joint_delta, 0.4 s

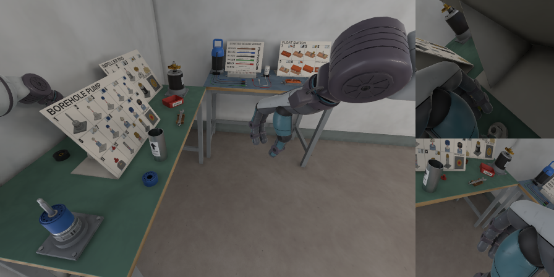R joints 150 58 -105 132 -104 62 -125, 614 -121 212, -1 1 -100, 91 42 0, 34, tips 21 31 153, 34 85 155, 9 85 154. L joints -40 121 52 63 135 -39 -41, 889 580 59, 5 -2 -100, -91 40 -6, 36, tips 22 -30 153, 33 -86 155, 9 -86 155. Torso joints 330. Base. Camera 252 6 494, 80 6 -60, 7 -100 0

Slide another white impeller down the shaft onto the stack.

R500499500499500500500500t500500500i500500500 L485499507498506513489499t500499500i500502500m500501500 B500500500
